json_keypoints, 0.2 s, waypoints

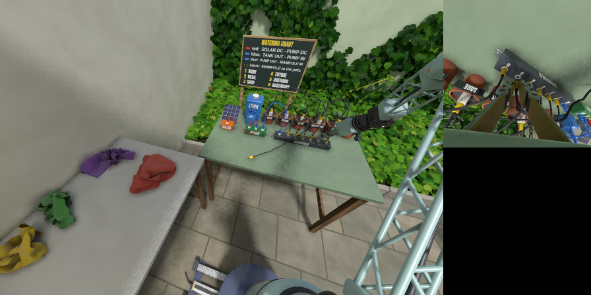R 993 -195 96, 47 27 -84, -51 86 0, 14. Base. Camera 56 235 782, 65 22 -73, 31 -95 0
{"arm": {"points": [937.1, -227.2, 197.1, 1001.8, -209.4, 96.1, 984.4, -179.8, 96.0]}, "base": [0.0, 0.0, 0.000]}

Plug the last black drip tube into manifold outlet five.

{"arm": {"points": [938.2, -226.9, 189.5, 998.1, -203.2, 87.8, 987.9, -186.0, 87.8]}, "base": [0.0, -0.5, 0.000]}
